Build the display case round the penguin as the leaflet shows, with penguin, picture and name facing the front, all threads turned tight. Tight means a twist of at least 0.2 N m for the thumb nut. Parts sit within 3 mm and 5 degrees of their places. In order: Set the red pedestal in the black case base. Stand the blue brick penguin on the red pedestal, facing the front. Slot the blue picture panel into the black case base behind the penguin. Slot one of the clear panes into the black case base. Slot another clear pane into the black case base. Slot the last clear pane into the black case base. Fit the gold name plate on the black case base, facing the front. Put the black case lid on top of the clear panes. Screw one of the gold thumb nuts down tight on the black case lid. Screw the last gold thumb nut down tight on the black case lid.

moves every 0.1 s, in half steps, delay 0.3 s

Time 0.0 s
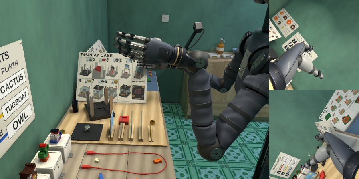C524 R518587546433490426426505567096t515488623i521606624m504606625r487607622l472604602e640628566 L496533425419486557554521582096t515512623i521394624m504394625r487393622l472396602e569623407

hold
R500494500
R500486500
R500470500
R500452500
R500442500
R500438500
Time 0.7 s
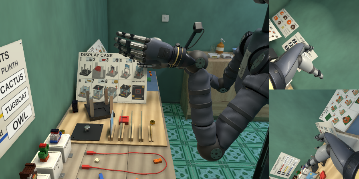C524 R518584546433490426426505567096t515488623i521606624m504606625r487607622l472604602e638627566 L496533425419486557554521582096t515512623i521394624m504394625r487393622l472396602e569623407

R500450500
R500466500
R500482500
R502492499
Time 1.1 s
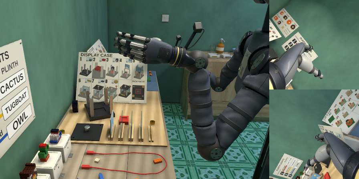C524 R518572546433490426426505567096t515488623i521606624m504606625r487607622l472604602e632626566 L496533425419486557554521582096t515512623i521394624m504394625r487393622l472396602e569623407

hold
hold
hold
B501500503
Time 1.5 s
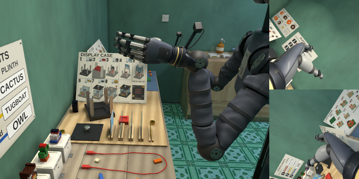C524 R518570546433490426426505567096t515488623i521606624m504606625r487607622l472604602e630626566 L496533425419486557554521582096t515512623i521394624m504394625r487393622l472396602e569623407

B503500512
B506500525
R496500497 L498500496 B510500537
B513501547
L498502496 B516501557
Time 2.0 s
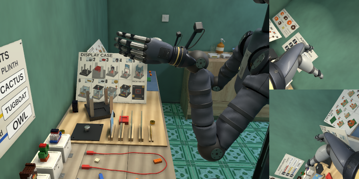C524 R516569544435490425424505565096t515488623i521606624m504606625r487607622l472604602e626626566 L497532422418486555552522583096t515512623i521394624m504394625r487393622l472396602e570623405

R499500498 B518501564
B519501570
R499500498 L502500499 B520501575
B521502578
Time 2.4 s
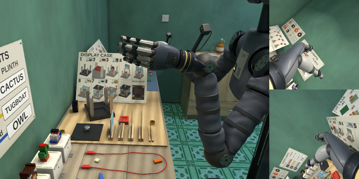C524 R500570524447490416415505553096t515488623i521606624m504606625r487607622l472604602e604626563 L500533401410486542539521590096t515512623i521394624m504394625r487393622l472396602e575623394

L501500497 B521502579
R501500497 B521502577
B520502572
B518501567
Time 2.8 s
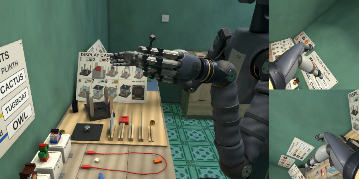C524 R483570491467490406406505533096t515488623i521606624m504606625r487607622l472604602e575626552 L511532371403486521518522596096t515512623i521394624m504394625r487393622l472396602e586623381

B516501560
R502498504 B514501552
B512501542
L499500503 B509501530
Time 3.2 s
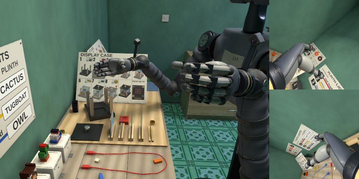C524 R474570458487490401401505512096t515488623i521606624m504606625r487607622l472604602e552626537 L526533346401486500497521598096t515512623i521394624m504394625r487393622l472396602e598623373

R500500504 B505500519
hold
R501498506 L500496504
hold
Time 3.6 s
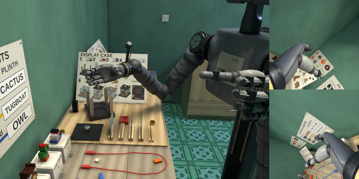C524 R472570439499490400400505501096t515488623i521606624m504606625r487607622l472604602e542626529 L537533334402486489486521597096t515512623i521394624m504394625r487393622l472396602e604623369

hold
hold
hold
hold
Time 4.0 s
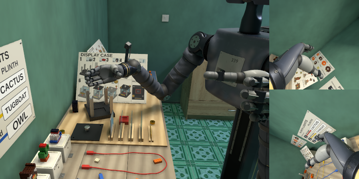C524 R472569439499490400400505500096t515488623i521606624m504606625r487607622l472604602e542626529 L537532334402486488485522597096t515512623i521394624m504394625r487393622l472396602e603623369

hold
hold
hold
hold
